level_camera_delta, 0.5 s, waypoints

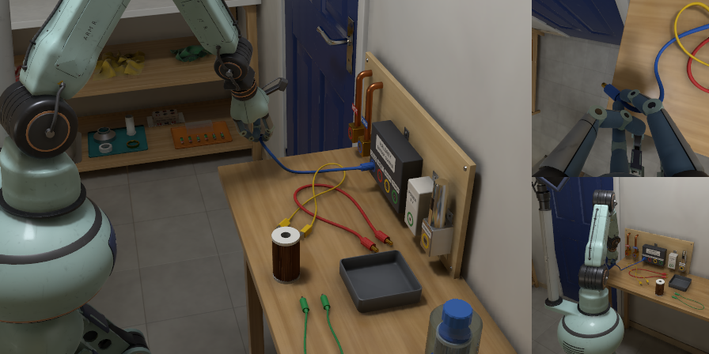R -38 821 1487, 19 92 33, -6 35 -93, 14, tips 0 25 111, 11 2 150, -9 2 149. Base. Camera 920, -2 53 85, 100 3 0

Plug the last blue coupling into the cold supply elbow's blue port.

R556496503515568486486t500500499i491501496m511497495
